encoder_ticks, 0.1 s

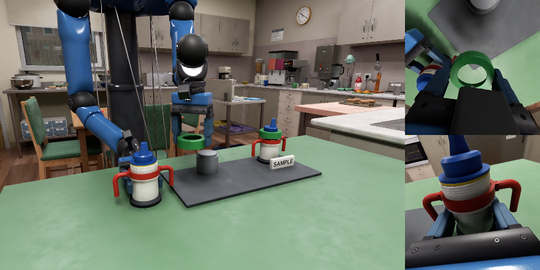R joints -18 -8 82 -107 -25 -68, 564 -153 46, 98 -10 -14, -11 -99 0, 65. L joints -25 39 70 0 -109 153, 594 -29 153, 0 0 -100, 80 60 0, 77. Torso joints 723. Camera 1127 -340 326, -81 52 -25, 54 84 1
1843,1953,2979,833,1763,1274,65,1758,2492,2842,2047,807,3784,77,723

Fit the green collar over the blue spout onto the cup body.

1843,1954,2978,832,1763,1272,57,1709,2529,2833,2048,780,3827,71,723
